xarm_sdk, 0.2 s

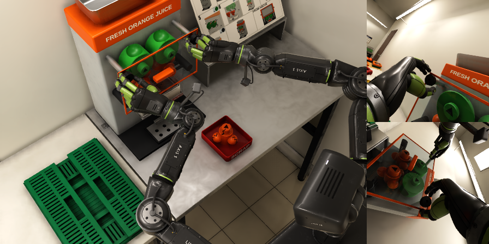R 687 -127 405, 100 0 2, -1 98 18, 45, tips 15 17 125, 24 77 125, 6 77 125, -10 40 66, -21 39 60. L 685 130 405, 100 0 0, 0 -82 -58, 45, tips 15 -17 125, 24 -77 125, 6 -77 125, -10 -40 66, -21 -39 59. Base. Camera -80 509 1305, 48 -36 -80, -62 -78 -2
right.set_servo_cartesian([687.1, -127.0, 404.8, 83.8, 79.3, 84.0])
right.set_gripper_position(398)
right.move_thumb(15.5, 16.8, 124.6)
right.move_index(24.0, 76.8, 125.5)
right.move_middle(6.3, 76.7, 124.9)
right.move_ring(-9.9, 40.4, 65.8)
right.move_little(-21.5, 39.2, 59.6)
left.set_servo_cartesian([685.4, 130.3, 405.1, -89.7, -54.9, -90.2])
left.set_gripper_position(395)
left.move_thumb(14.6, -17.2, 124.7)
left.move_index(23.8, -76.6, 125.1)
left.move_middle(6.3, -77.2, 125.3)
left.move_ring(-9.9, -40.4, 65.8)
left.move_little(-21.2, -38.7, 59.5)
base.move(0.0, 0.0, 0.0)

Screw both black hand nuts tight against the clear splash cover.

right.set_servo_cartesian([686.7, -126.2, 404.8, -86.9, 73.7, -86.5])
right.move_thumb(15.4, 17.0, 124.6)
right.move_index(24.0, 76.7, 125.5)
right.move_middle(6.3, 76.5, 124.9)
right.move_ring(-9.9, 40.3, 65.9)
right.move_little(-20.9, 39.5, 59.1)
left.set_servo_cartesian([684.6, 128.8, 406.2, -86.5, -82.1, -92.8])
left.set_gripper_position(400)
left.move_index(24.3, -77.1, 125.1)
left.move_middle(6.3, -77.9, 125.2)
left.move_ring(-10.0, -40.1, 65.3)
left.move_little(-20.9, -38.7, 59.5)
